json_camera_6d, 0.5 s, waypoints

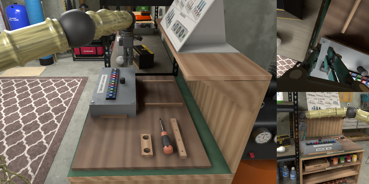R -59 -180 1165, -1 87 50, 11 50 -86, 21. Camera 558, 1 -86 -50
{"arm": {"position": [-0.059, -0.180, 1.165], "rotation": [0.994, -0.044, 0.100, 0.109, 0.499, -0.859], "gripper": 0.021}}

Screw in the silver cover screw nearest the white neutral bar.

{"arm": {"position": [-0.046, -0.164, 1.175], "rotation": [0.916, -0.189, 0.355, 0.402, 0.464, -0.789], "gripper": 0.022}}
